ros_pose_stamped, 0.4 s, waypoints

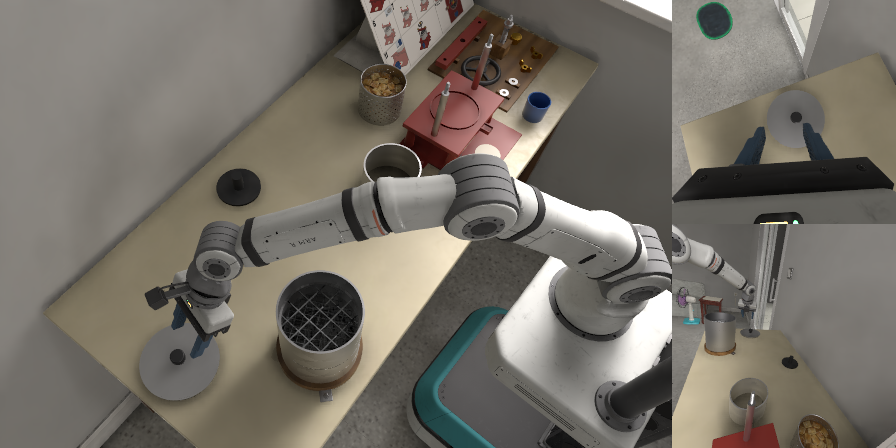R 563 576 912, 9 43 -90, 98 -21 0, 53. Camera 170 702 1879, 31 -41 -86, -76 -65 4
pose: {position: {x: 0.5625, y: 0.5764, z: 0.9121}, orientation: {x: -0.758, y: -0.613, z: -0.174, w: 0.141}}
gripper: {position: 0.0531}

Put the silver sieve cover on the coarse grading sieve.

pose: {position: {x: 0.5998, y: 0.6012, z: 0.8442}, orientation: {x: -0.763, y: -0.607, z: -0.175, w: 0.139}}
